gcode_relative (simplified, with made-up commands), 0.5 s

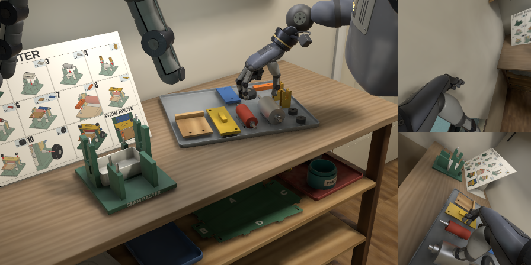R 273 -433 96, 0 0 -100, 97 24 0, 65, tips 15 7 124, 24 87 126, 6 87 126, -10 40 66, -21 39 60. L 397 463 514, 0 0 -100, -100 0 0, 96, tips 15 12 123, 21 -106 124, 4 -106 125, -13 -107 122, -28 -104 102. Base. Camera 282 738 619, 12 -87 -48, -99 -12 -4

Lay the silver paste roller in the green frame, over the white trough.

T1 G91 G1 X-28.4 Y-26.5 Z-16.2 A0.2 B0.0 C5.6 S65.5
